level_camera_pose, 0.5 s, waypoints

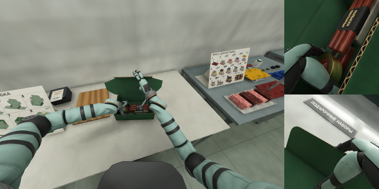R -33 357 438, -51 28 81, -15 -96 24, 81, tips 13 -11 103, 18 85 106, 3 90 105. L -123 597 386, 1 100 3, -34 3 -94, 81, tips 13 10 103, 18 -89 104, 4 -90 105. Base. Head 0 43. Camera 1410, 0 74 67, 100 0 0
R492589359449528581485404524081t500500500i500500500m500500500 L469649347501600503466503406081t500500500i500500500m500500500 B500500500 E500500

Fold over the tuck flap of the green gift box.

R491600359447516584492401513081i500501500 L469650346500600502466502406081t500499500m500501500
